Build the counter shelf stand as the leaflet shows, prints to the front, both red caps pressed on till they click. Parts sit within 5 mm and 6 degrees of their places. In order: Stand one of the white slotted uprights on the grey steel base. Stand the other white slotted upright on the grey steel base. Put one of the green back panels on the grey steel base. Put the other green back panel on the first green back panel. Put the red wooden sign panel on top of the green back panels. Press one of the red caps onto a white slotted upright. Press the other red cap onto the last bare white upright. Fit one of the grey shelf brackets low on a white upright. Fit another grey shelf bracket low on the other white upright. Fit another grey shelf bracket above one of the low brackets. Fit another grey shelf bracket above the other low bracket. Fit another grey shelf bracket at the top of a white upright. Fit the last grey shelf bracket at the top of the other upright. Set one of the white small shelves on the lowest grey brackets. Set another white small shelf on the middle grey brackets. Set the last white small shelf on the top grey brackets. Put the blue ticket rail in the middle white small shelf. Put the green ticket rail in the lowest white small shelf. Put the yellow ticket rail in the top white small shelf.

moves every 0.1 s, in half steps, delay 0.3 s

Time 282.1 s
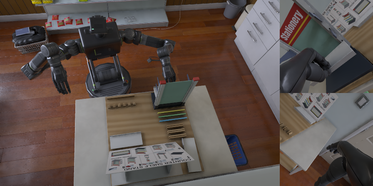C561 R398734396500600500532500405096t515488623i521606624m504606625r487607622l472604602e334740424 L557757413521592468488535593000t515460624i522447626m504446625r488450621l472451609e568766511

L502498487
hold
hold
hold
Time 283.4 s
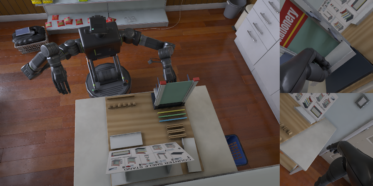C561 R398734396500600500532500405096t515488623i521606624m504606625r487607622l472604602e334740424 L557756410520594474487529595000t515460624i521448626m504447625r488451621l472451609e566765504

Lt500501500i500497500m500497500r500497500l500496500
Lt500503500i500495500m500495500r500494500l500495500
L499498503t500506499i500491499m500494500r500491500l500489500
Lt500507499i499493499r500491501l500491500
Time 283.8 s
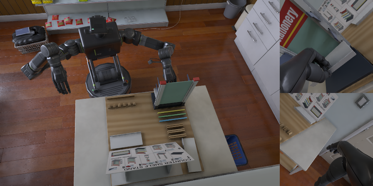C561 R398734396500600500532500405096t515488623i521606624m504606625r487607622l472604602e334740424 L557756410520594474488529595003t515463625i522446626m504445625r488449621l472450609e566765504

Lt500504500i499496500
Lt500500501l500496500
Lm500499500
Lt500498500
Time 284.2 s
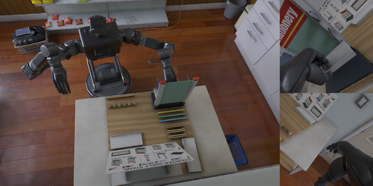C561 R398734396500600500532500405096t515488623i521606624m504606625r487607622l472604602e334740424 L557757410520594474488529595016t515470624i521438625m504439625r488440621l472439609e566765504

hold
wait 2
L499490503
L499482503
L496476508
